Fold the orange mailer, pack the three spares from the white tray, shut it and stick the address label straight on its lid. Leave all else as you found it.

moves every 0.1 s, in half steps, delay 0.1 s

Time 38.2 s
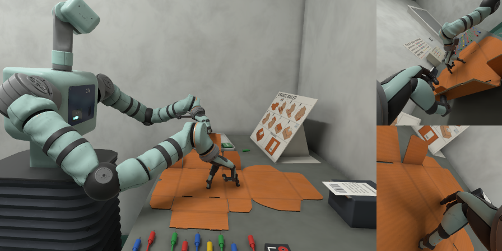C513 R529595435501600500598499518061t513489602i513587604m505537563e449570387 L519571494516593467461537584015t514480590i514442590m505463561e449562571

L497482466532500517500t501490497i501508497m500500497
L498482464530500516500t501493498i500502500
L497484459526500511500t501493497i500501500m500500498
L496486453522500510500t501495498i500499501m500500498
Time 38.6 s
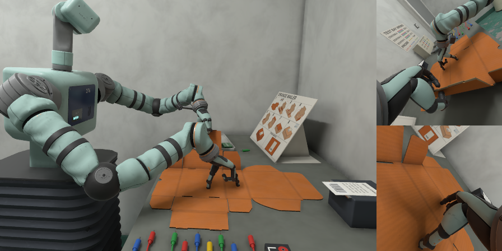C513 R529595435501600500598499518061t513489602i513587604m505537563e449570387 L518567486505600492458509590003t514473589i516451587m505463557e464547565

L495490448521500512500t501495497i500501500m500500498
L494492449524500512500t501497498i500499500m500500498
L493496478520500509500t501496498i500501500m500500498
L494498508514500508500t501497498i500499500m500500498
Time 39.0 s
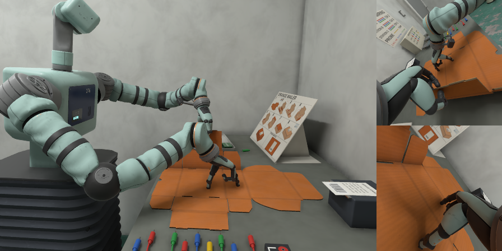C513 R529595435501600500598499518061t514489602i513587604m505537563e449570387 L516565478498600507458493591003t514471588i516451587m505462555e471540556

Ri500487503 L497500522511500505500i500501500m500500498
L497502525511500505500t501497498i500501499
L497502518509500504500t502493498i501508498e499498502
L500500510505500503500t503488496i502511497
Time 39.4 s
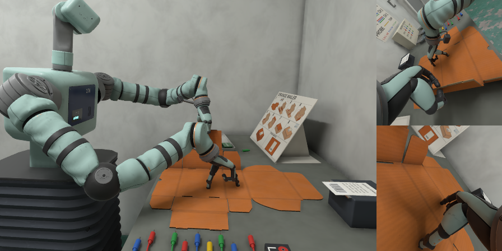C513 R529595435501600500598499518061t513489602i513587604m505537563e449570387 L515566483493598516459482589000t514469587i516452587m505462552e472537556

L501502508505500503500t503488496
L500504510t503486494i502510496
L501514513t503485493i502511495
L501524513497500498500t504485492i503512494
